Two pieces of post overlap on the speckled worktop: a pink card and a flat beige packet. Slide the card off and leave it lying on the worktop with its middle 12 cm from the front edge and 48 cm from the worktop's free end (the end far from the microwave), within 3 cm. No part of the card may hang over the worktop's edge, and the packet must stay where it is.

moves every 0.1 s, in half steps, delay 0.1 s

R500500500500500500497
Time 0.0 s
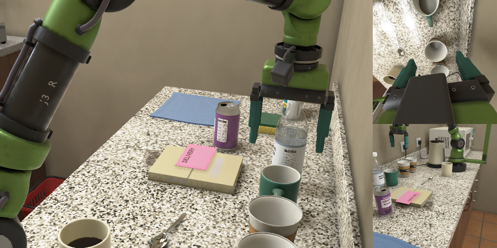C523 R543576410500600500596500474094e478509369

R495502506
R490504517502500500500
R478506536506500499496
R466510557512500497500
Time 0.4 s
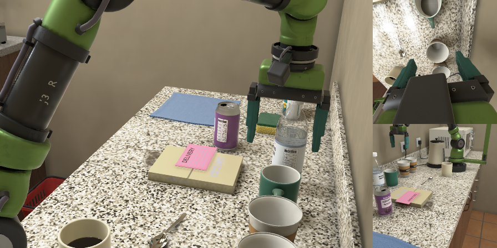C523 R541577414500600502596500474090e477508370

R455514574519500494497
R450516586523500492500
R447518589527500493497
R447520589529500493500
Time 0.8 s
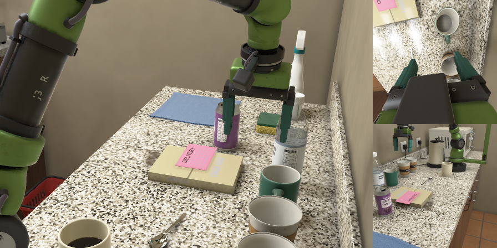C523 R531580431505598518596500474084e472506370

R447522589531500493500
R447522587531500491500
R449524588531500491500
R449528588529500491500
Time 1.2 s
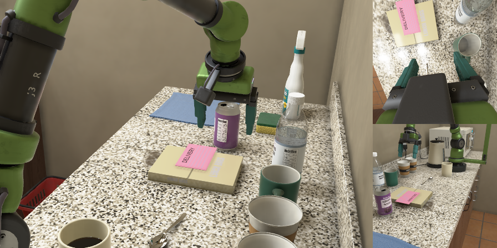C523 R521584448510593536596500473084e469505370

R453534588527500493500
R456540586525498494500
R462544581521498494500
R471550572513500495500
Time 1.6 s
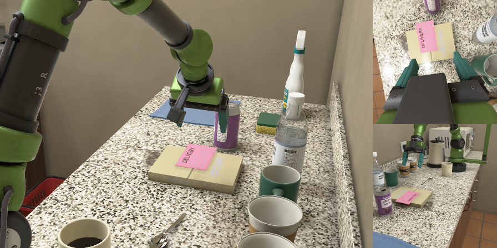C523 R510593468514583554597500474084e469508377

R481544552506500497500
R491532531
R496518516502500500500
hold
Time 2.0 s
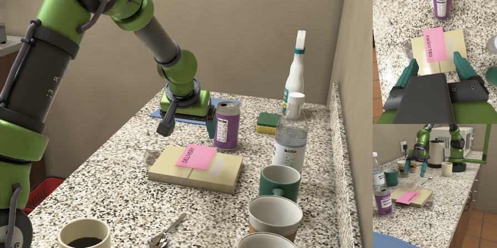C523 R507601476516581557596500474084e471512384

hold
R502500500
R503504506
R505510513
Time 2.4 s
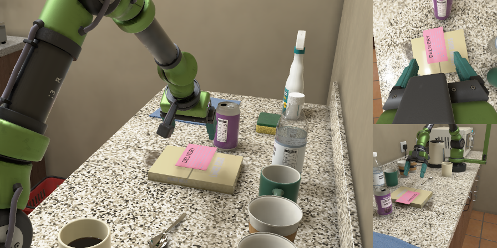C523 R507601477515581557596500474084e471512385

R504526518502500498500
R506540523504500498500
R502554518504500498500
R503558508504500498500
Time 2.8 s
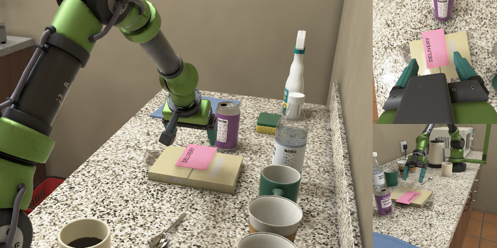C523 R508609481516579558596500474084e474517390

R502560502
R502554500
R498540502
R500526500
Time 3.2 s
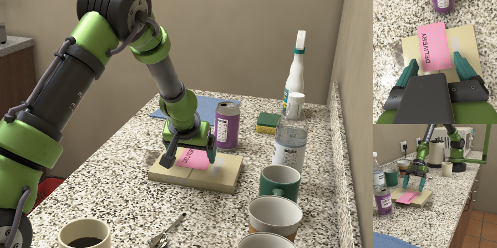C523 R508619481516579559596500474084e478521393

R500514500
R500508500
hold
hold
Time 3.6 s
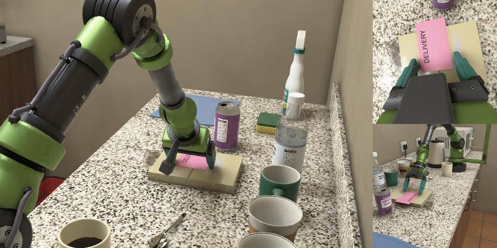C523 R508622482516579559596500474084e480523394

R500502500500500500497
R500500500
hold
hold
R500500500500500500497
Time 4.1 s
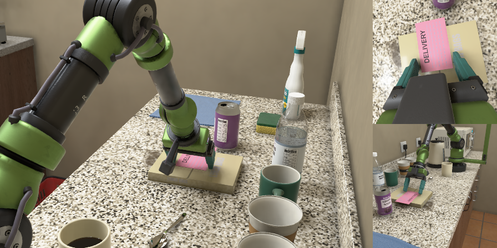C523 R508622482516579559596500474081e480523394

hold
R500500500500500500497
hold
hold
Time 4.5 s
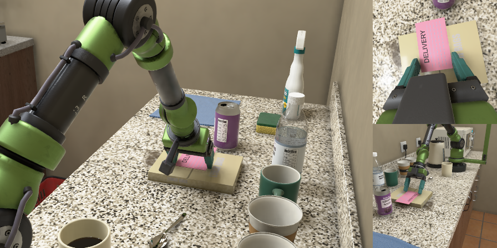C523 R508622482516579560596500474076e480523394

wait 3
R498498504498500500500
R491496511494500501500
R480494524490500503500
R473492534485500505500
R466492539484500504500
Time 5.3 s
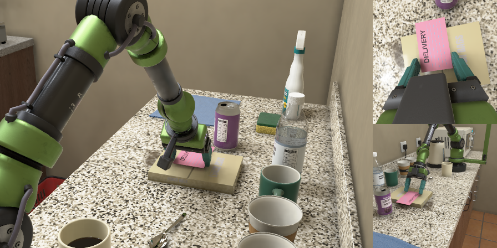C523 R506621484515581556596500474076e476524397

R464494543484500504500
R462496545484500504500
R462500545485500505500
R462502543486500503500
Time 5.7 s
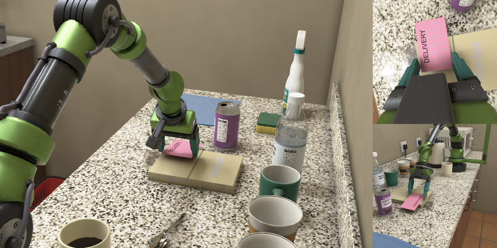C523 R499620493512588546596500474076e466528406

R464504543486500503500
R462504545487500505500
R462506543487500505500
R462506543490500503500
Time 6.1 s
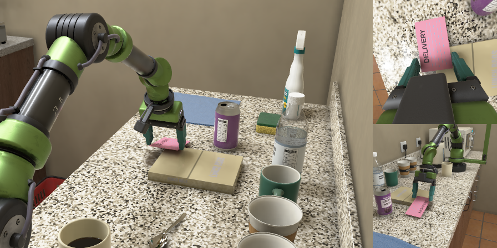C523 R489621503509593535596500474076e460540416

R462506543494500501500
R466504539
R473504534
R480510524508500499500
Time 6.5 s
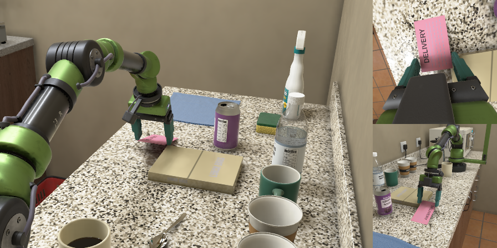C523 R482622511509595531596500474076e458549420

R486516517515500495500
R491520511521500494500
R491524507523500494500
R493520505518500496500
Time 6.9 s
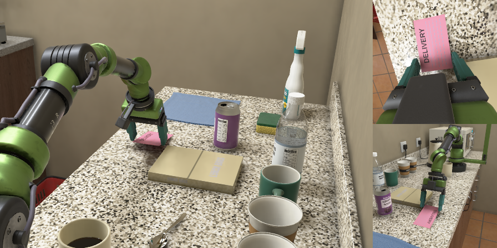C523 R479626515512590541596500474076e455547420

R493514505512500497500
hold
hold
R502500500
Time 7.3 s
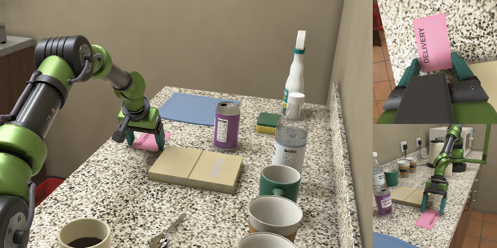C523 R478628516513587548596500473076e454546419

hold
hold
hold
R500500500500500500509
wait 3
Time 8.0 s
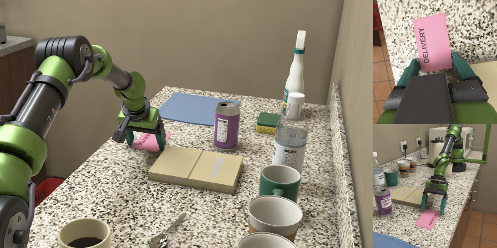C523 R478628516513587548596500473085e454546420

R500494498
R498486496
R497466490
R494446481
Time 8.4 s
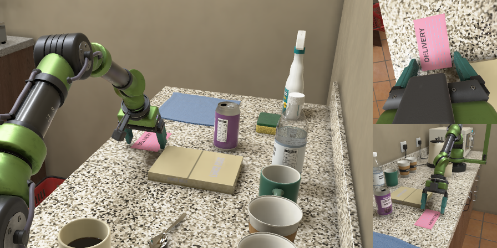C523 R478625515513587548596500473085e454543418

R491430471
R490422461
R488424457
R486432454
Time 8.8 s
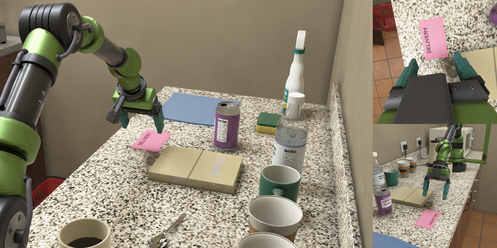C523 R476609507513587548596500474085e451529410

R488446461
R493464473
R497482486
R499492494
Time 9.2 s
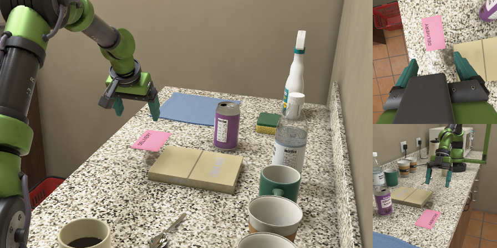C523 R474601501513587548596500473085e450521403

hold
hold
hold
hold
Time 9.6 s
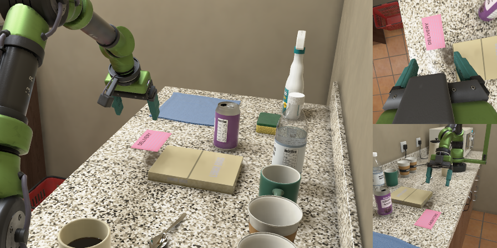C523 R474600501513587548596500473085e449521403

hold
hold
hold
hold
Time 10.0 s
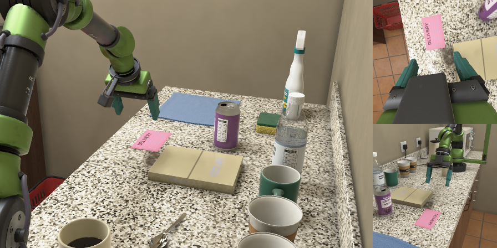C523 R474600501513587548596500473085e449521403

hold
hold
hold
hold
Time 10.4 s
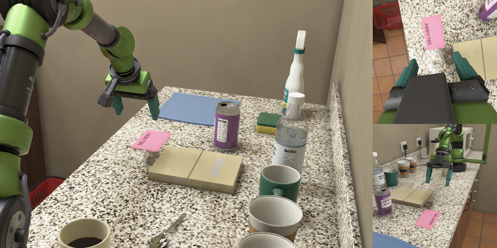C523 R474600501513587548596500473085e449521403

done
